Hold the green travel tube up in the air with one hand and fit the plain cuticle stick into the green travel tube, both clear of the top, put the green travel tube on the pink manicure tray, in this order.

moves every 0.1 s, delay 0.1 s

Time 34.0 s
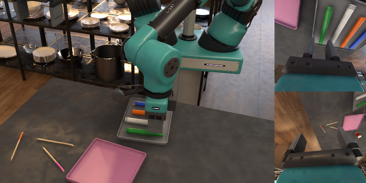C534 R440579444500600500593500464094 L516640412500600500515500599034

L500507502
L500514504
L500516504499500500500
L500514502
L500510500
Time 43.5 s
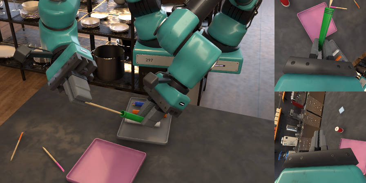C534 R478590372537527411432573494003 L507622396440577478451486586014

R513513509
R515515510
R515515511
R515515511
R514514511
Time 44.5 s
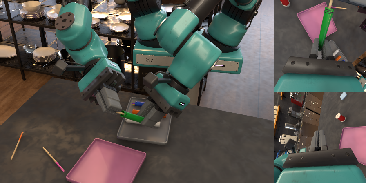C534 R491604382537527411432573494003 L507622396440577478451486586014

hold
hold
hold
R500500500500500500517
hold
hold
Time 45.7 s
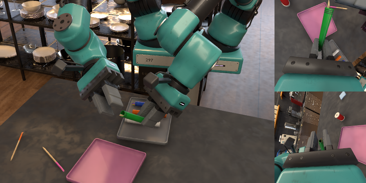C534 R488604384537527411432573494020 L507622396440577478451486586014

R455503514498500508500 L490514498498505493500
R450507514498500511500 L487515497496510486500
R450508513498500513500 L487514495494515479500
R453508512498500513500 L487514494494517475500
R459509510498500511530 L488515494493517474500
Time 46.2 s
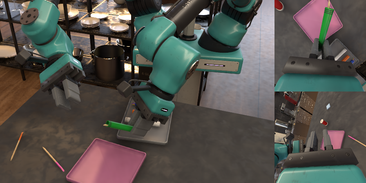C534 R463607391532530410420559491020 L501629394457588482466503594014

R468507507499500507500 L490516494493518475500
R479505505500500504500 L491517494493517476500
R489503503 L494518495494515478500
L495518497495512482500
L497518497497507489500
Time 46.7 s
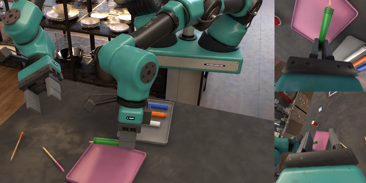C534 R450610394529532410414551490050 L496637391492597479503522598014

L498516498499503496500
L500509499
R500500500 L500503500
hold
hold
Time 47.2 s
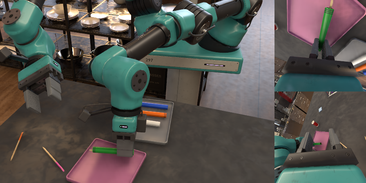C534 R450610394529532410414551490050 L496643390498597477509523597014

L500505500500500499500
L500509500
L500511500
L501508500499500500500
L500507500
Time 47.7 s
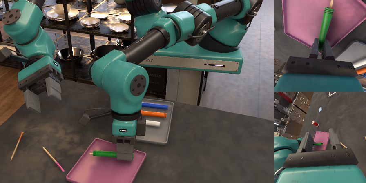C534 R450610394529532410414551490050 L496646390499597477509523597014

L500504500
hold
hold
hold
L500500500500500500510
L500500500500500500507
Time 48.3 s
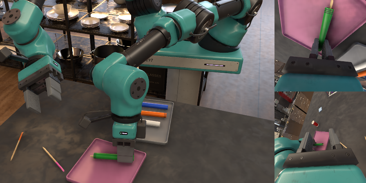C534 R450610394529532410414551490050 L496648390499597476509524597014

hold
hold
L500499500
L500492502
L500483505
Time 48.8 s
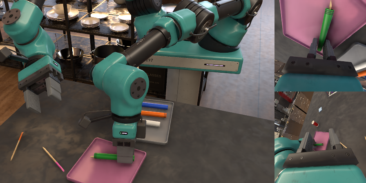C534 R450610394529532410414551490050 L496648390499597476509524597021

L501470508
L501461512500500500529
L501457513
L501460513
L502468510
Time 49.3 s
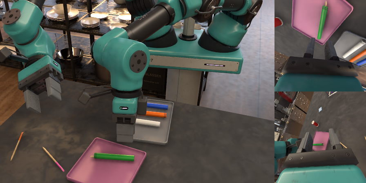C534 R450610394529532410414551490050 L496631395499597476509524597036

L501477508
L500489504
hold
hold
hold
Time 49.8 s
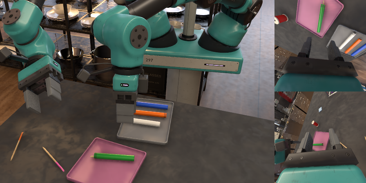C534 R450610394529532410414551490050 L497621399499597476509524597050

hold
hold
hold
hold
hold
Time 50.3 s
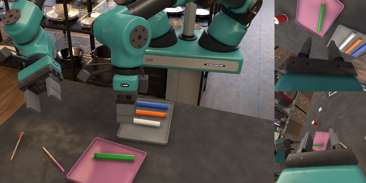C534 R450610394529532410414551490050 L497621399499597476509524597050

hold
hold
hold
hold
hold
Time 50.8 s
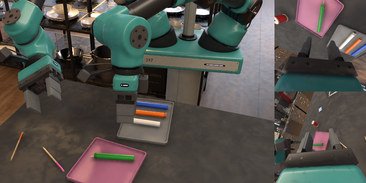C534 R450610394529532410414551490050 L497621399499597476509524597050

done
